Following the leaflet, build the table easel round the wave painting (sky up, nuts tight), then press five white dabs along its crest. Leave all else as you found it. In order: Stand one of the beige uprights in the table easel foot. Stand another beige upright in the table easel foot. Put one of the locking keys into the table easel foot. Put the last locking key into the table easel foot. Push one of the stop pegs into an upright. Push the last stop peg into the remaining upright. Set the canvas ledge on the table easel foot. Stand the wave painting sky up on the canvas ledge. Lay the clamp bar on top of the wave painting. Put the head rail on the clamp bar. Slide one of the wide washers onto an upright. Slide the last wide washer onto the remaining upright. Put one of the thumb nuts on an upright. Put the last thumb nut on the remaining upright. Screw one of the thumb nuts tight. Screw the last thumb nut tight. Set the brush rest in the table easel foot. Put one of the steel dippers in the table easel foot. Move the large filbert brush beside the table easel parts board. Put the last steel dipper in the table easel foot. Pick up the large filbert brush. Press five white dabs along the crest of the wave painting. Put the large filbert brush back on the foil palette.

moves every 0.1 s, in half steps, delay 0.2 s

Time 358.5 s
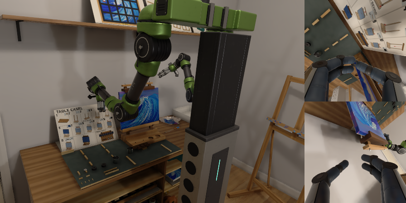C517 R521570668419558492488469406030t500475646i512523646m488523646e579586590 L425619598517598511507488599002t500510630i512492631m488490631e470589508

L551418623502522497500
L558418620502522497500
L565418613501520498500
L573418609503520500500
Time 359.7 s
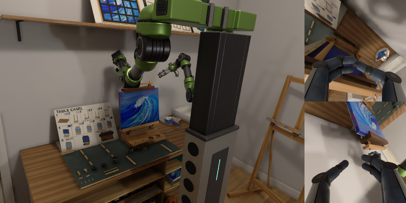C517 R522570668419558492488469406030t500475646i512523646m488523646e579586590 L465582647521598506538486591002t500510630i512492631m488490631e474555549

L641438522502516501500
L636440514503516502500
L612458506503514502500
L583478499504512501500
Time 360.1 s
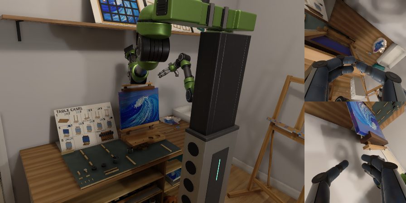C517 R522570668419558492488469406030t500475646i512523646m488523646e579586590 L488572652521598505546486587002t500510630i512492631m488490631e485551554

L545494496
hold
hold
hold
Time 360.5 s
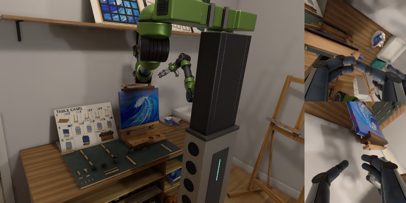C517 R522570668419558492488469406030t500475646i512523646m488523646e579586590 L499569653520598506551485585002t500510630i512492631m488490631e490551555

hold
hold
hold
hold
L500498493
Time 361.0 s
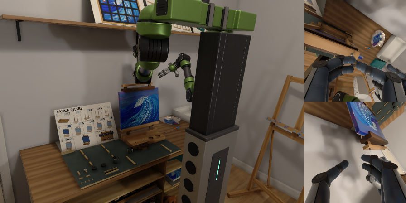C517 R522570668419558492488469406030t500475646i512523646m488523646e579586590 L499569653520598506551484585002t500510630i512492631m488490631e490551555

hold
hold
L499498494
hold
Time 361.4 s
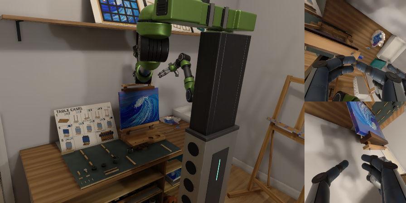C517 R522570668419558492488469406030t500475646i512523646m488523646e579586590 L499569652520598506551484585002t500510630i512492631m488490631e490552555

hold
L499512494
L500526493497500500500
L500538493496500499500
L502538494
L502530494
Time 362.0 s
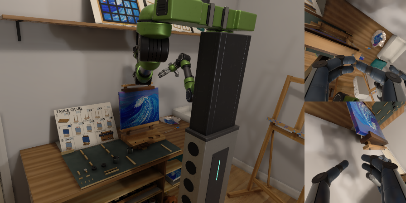C517 R522570668419558492488469406030t500475646i512523646m488523646e579586590 L499574652521598504551486585002t500510630i512492631m488490631e490553554

L502522494
L502516494
L502514494
L502514494
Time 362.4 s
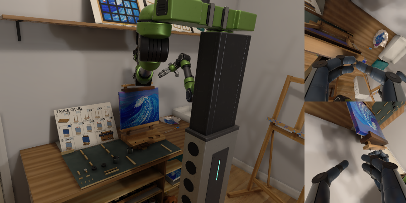C517 R522570668419558492488469406030t500475646i512523646m488523646e579586590 L499578652521598504551486585002t500510630i512492631m488490631e490555553

L500514493
L499510494
hold
hold
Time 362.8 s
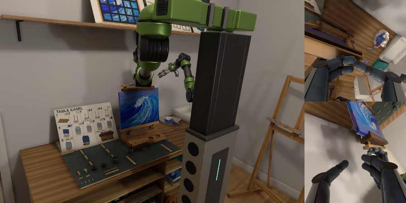C517 R522570668419558492488469406030t500475646i512523646m488523646e579586590 L499580651521598504551486585002t500510630i512492631m488490631e490556553

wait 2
Lt500497498i500501499m500502499
Lt500500499i500498499m500500499
Lt500502499i500497499m500498499
Lt500503500i500496500
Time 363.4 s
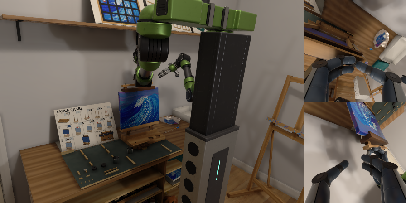C517 R522570668419558492488469406030t500475646i512523646m488523646e579586590 L499580651521598504551486585003t500510630i512491631m488490631e490556552

Lt500503500m500498500
Lt500504500i500496500m500496500
Li500497500m500497500
Lt500502500
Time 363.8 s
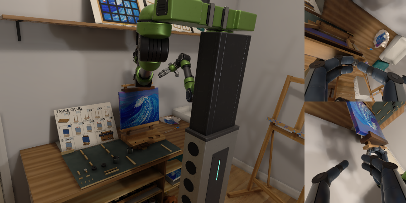C517 R522570668419558492488469406030t500475646i512523646m488523646e579586590 L499580651521598504551486585010t500514629i512487630m488487630e490556552

hold
Lt500501500i500499500m500498500
Li500499500
L500492497m500499500
L498472499
L495450496
L491444486503494500500
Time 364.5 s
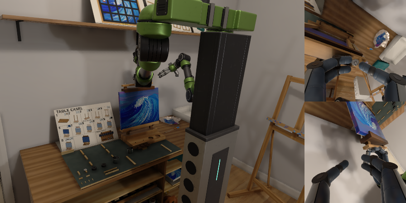C517 R522570668419558492488469406030t500475646i512523646m488523646e579586590 L499580651521598504551486585015t500516629i512485631m488484630e490556553

L487456468506488499500
L478484429507482500500
L467508396506478502500
L458532369503476502500
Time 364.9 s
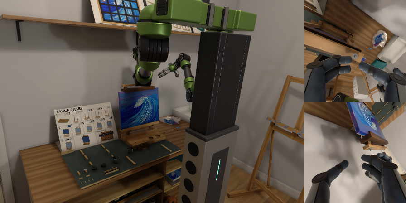C517 R522570668419558492488469406030t500475646i512523646m488523646e579586590 L497572648521598507546484587015t500516629i512485631m488484630e489559551

L452544360503476502500
L445558360502478501500
L444566364502478501500
L439574370500478500500
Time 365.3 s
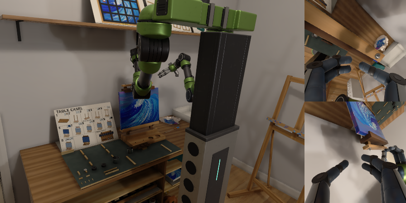C517 R521570668419558492488469406030t500475646i512523646m488523646e579586590 L491577629518598513536482592015t500516629i512485631m488484630e488578534

L437580374500478500500
L433584378500478500500m500501500
L431586382499478502500
L430588386499478502500
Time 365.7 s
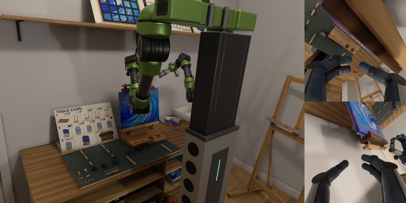C517 R522570668419558492488469406030t500475646i512523646m488523646e579586590 L479591606516597516522480596015t500516629i512485631m488485630e488591513

L428590389499478502500
L428592392497476500500
L427592394496474502500
L426592395496474502500
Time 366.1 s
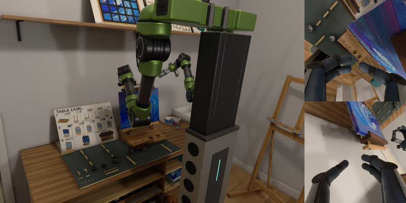C517 R521570668419558492488469406030t500475646i512523646m488523646e579586590 L469604590514597518511480597014t500516629i512485631m488485630e491599493

L426592395496474502500t500499500
L426594395496474502500i500501500
L426594395496472502500
L429594395496472505500
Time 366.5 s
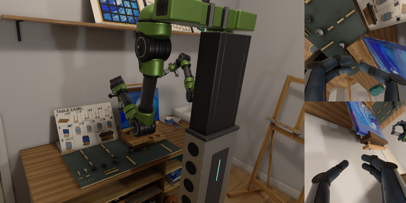C517 R521570668419558492488469406030t500475646i512523646m488523646e579586590 L456620573511598518496482598014t500516629i512485631m488485630e497601478

L429594395496472505500
L430594393496472505500
L430594393496472505500
L433594393496470505500
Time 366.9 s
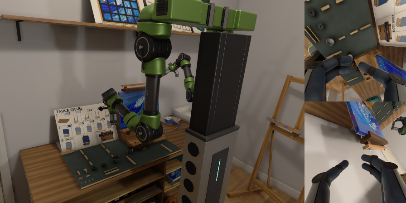C517 R521570668419558492488469406030t500475646i512523646m488523646e579586590 L442638553506598518479484596013t500515629i512486631m488485630e505601469

L433592393495470506500
L433592393495468506500
L432592390495468506500
L432594390495468506500
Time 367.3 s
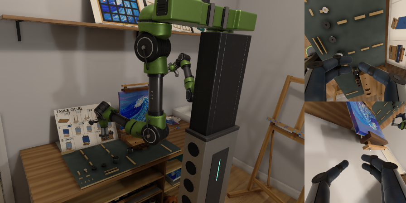C517 R521570668419558492488469406030t500475646i512523646m488523646e579586590 L430653536501599516463485592013t500515629i512486631m488485630e511601467

L432592390495470506500
L434590391494468508500
L439586395494470508500
L457562423494478505500
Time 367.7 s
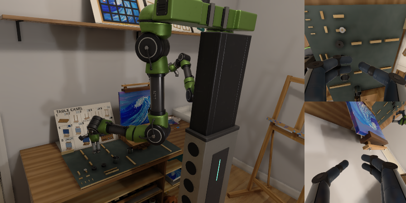C517 R521570668419558492488469406030t500475646i512523646m488523646e579586590 L421667520496599515450486585013t500515629i512486631m488485630e512601470

L477532458
hold
hold
hold
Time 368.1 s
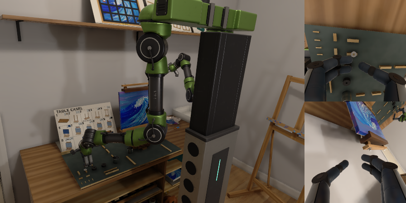C517 R521570668419558492488469406030t500475646i512523646m488523646e579586590 L414677508493599511440486579013t500515629i512486631m488485630e510601471

hold
hold
L500500500
L499500502
hold
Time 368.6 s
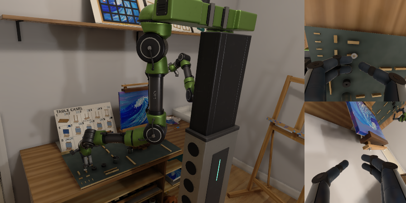C517 R521570668419558492488469406030t500475646i512523646m488523646e579586590 L414677508492599511440487579013t500515629i512486631m488485630e510601471

hold
hold
L500524500502500501500
L500546500
L501552498
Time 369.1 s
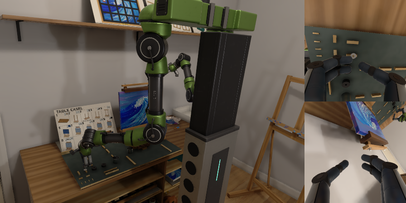C517 R521570668419558492488469406030t500475646i512523646m488523646e579586590 L413677508492599511440487579013t500515629i512486631m488485630e510601471

L501540498
L500528497
L501520498
L501514498
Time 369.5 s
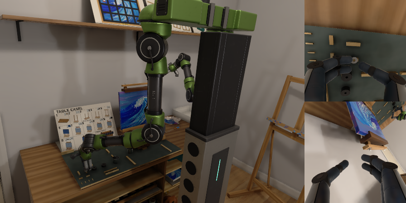C517 R521570668419558492488469406030t500475646i512523646m488523646e579586590 L413684509492599511440486579013t500515629i512486631m488485630e507601472

hold
hold
Lt500496500i500504500m500504500
Lt500495500i500505500m500505500
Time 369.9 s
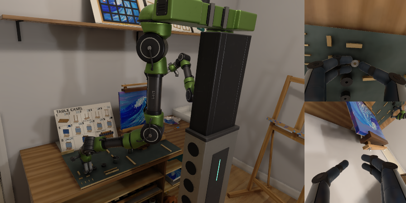C517 R521570668419558492488469406030t500475646i512523646m488523646e579586590 L413687509492599511440486579013t500515629i512486631m488485630e507601472

Lt500495500i500505500
Lt500495500i500505500m500505500
Lt500499499i500501500m500501500
Lt500497497i500501499m500501499
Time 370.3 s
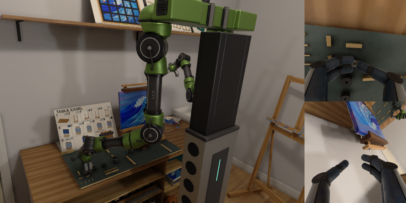C517 R521570668419558492488469406030t500475646i512523646m488523646e579586590 L413687509492599511440486579005t500512630i512490631m488490630e507601472

hold
Lt500495498i500502499m500502499
Lt500495498
hold
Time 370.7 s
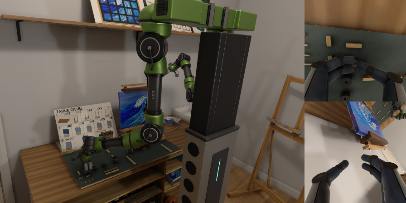C517 R521570668419558492488469406030t500475646i512523646m488523646e579586590 L413687509492599511440486579004t500512629i512491630m488490630e507601472

hold
L502488497
L502472497
L501440498
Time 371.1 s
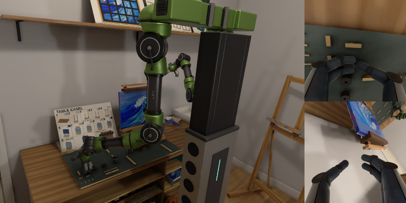C517 R521570668419558492488469406030t500475646i512523646m488523646e579586590 L413686509492599511440486579003t500511630i512492630m488491630e507601472

L502412504500502500500
L505386524500512497500
L513376547501522496500
L516374572500530493500
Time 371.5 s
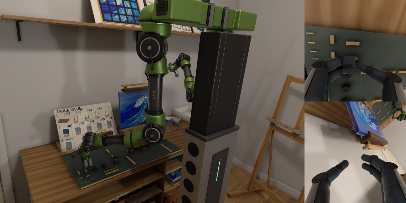C517 R521570668419558492488469406030t500475646i512523646m488523646e579586590 L414674510492599511442486580003t500510629i512491630m488490630e510601471

L522382591502534491500
L525388603503534492500
L529392609503532492500
L532394611505530494500
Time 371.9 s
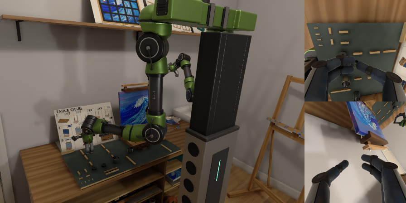C517 R521570668419558492488469406030t500475646i512523646m488523646e579586590 L416656521497599512454488588003t500510629i512491630m488490630e507601471

L534396612505530494500
L534396612505528494500
L534396612504528495500
L535396613504528495500
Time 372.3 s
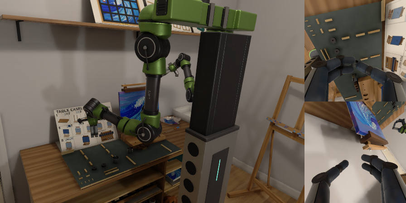C517 R521570668419558492488469406030t500475646i512523646m488523646e579586590 L422639540502599514470487594003t500510629i512491630m488490630e499601474

L537396612504528495500
L539396611502528497500
L539394609502526497500
L542394608502526497500
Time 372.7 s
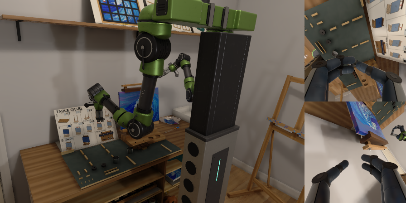C517 R521570668419558492488469406030t500475646i512523646m488523646e579586590 L428620561507599514487487598003t500510629i512491630m488490630e488600484

L542394608502526497500
L543394607502526497500
L541394605502526497500
L544394605501524496500
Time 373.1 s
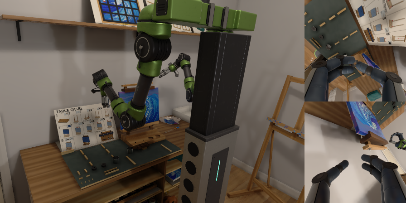C517 R521570668419558492488469406030t500475646i512523646m488523646e579586590 L434604577510599514500486599003t500510629i512491630m488490630e478595499

L547396605500524497500
L550400607501524498500
L555402608501526498500
L559404608501526498500
